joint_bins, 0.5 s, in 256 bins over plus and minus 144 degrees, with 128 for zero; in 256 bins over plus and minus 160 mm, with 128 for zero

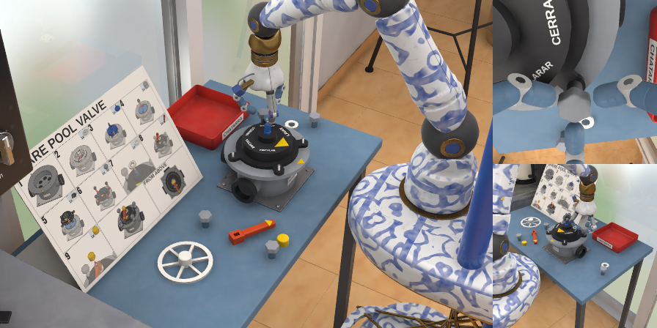R joints -24 24 -32 107 16 53 26, 492 -15 127, 0 0 -100, 75 -66 0, 35, tips 0 -26 133, 22 13 133, -22 13 133. Torso joints 490. Base. Camera -188 1262 1195, 38 -66 -64, -87 -49 0

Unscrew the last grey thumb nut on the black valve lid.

119 132 115 128 136 130 176 62 128 128 128 128 128 128 128 128 128 128 128 128 128
